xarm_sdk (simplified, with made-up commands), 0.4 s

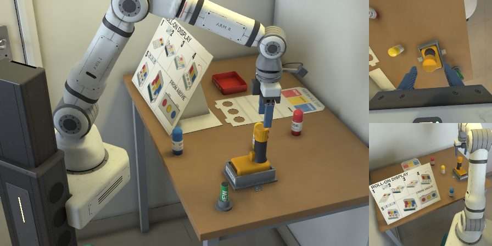R 258 -508 206, -1 1 -100, -84 -54 0, 61. Base. Camera -998 -931 1024, 74 40 -54, 47 -88 -1
arm.set_servo_cartesian([257.8, -508.1, 205.7, 179.9, 0.7, -57.5])
arm.set_gripper_position(474)
base.move(0.0, 0.0, 0.0)

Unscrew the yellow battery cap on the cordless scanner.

arm.set_servo_cartesian([257.0, -502.8, 162.0, 180.0, 0.2, -57.5])
arm.set_gripper_position(436)
